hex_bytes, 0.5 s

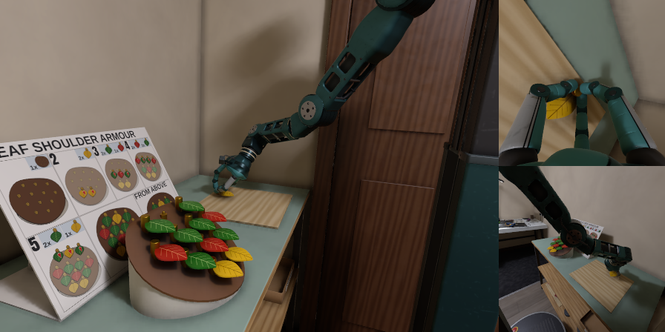R -100 317 1047, -64 74 21, -8 -33 94, 8, tips 0 -16 152, 5 3 151, -13 7 152. Base. Camera 356, 1 22 98, 100 -5 0

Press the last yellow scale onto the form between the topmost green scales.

A8C6395AE800800800FFF8008237E87E97EA7F58267E07E6800800800
